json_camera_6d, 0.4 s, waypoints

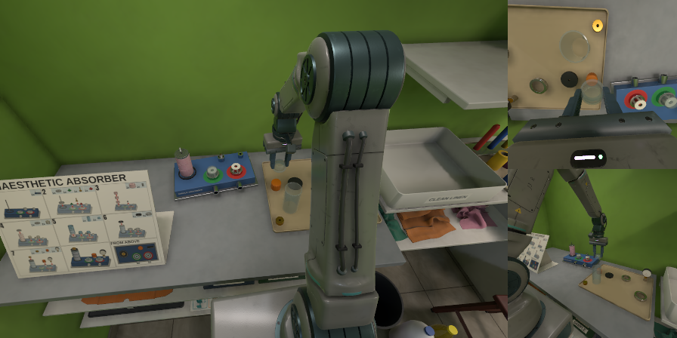R 87 -19 790, -1 68 73, -98 15 -15, 39. Base. Camera 723, 0 -68 -73
{"arm": {"position": [0.087, -0.019, 0.790], "rotation": [0.215, 0.718, -0.662, -0.977, 0.153, -0.151], "gripper": 0.039}, "base": [0.000, 0.000, 0.000]}

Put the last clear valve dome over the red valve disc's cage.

{"arm": {"position": [-0.025, -0.033, 0.840], "rotation": [0.228, 0.715, -0.661, -0.974, 0.163, -0.159], "gripper": 0.000}, "base": [0.000, 0.000, 0.000]}
